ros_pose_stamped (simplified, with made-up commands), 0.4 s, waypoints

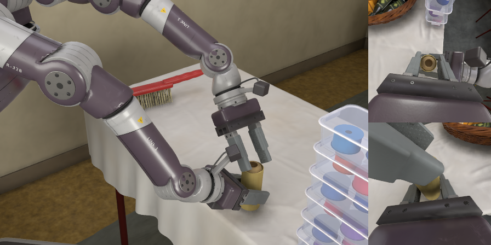R 694 -91 37, 69 55 -47, 63 -78 0, 48. L 690 -99 121, 42 -49 -76, -75 -66 1, 43. Camera 647 -868 684, -11 84 -53, 99 13 0
right_pose: {position: {x: 0.6940, y: -0.0906, z: 0.0374}, orientation: {x: -0.809, y: -0.285, z: -0.485, w: 0.171}}
right_gripper: {position: 0.0475}
left_pose: {position: {x: 0.6898, y: -0.0991, z: 0.1214}, orientation: {x: 0.855, y: -0.387, z: 0.311, w: 0.147}}
left_gripper: {position: 0.0430}

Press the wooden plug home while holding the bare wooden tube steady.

right_pose: {position: {x: 0.6940, y: -0.0906, z: 0.0371}, orientation: {x: -0.809, y: -0.285, z: -0.484, w: 0.171}}
right_gripper: {position: 0.0450}
left_pose: {position: {x: 0.6888, y: -0.0992, z: 0.1333}, orientation: {x: 0.856, y: -0.387, z: 0.311, w: 0.148}}
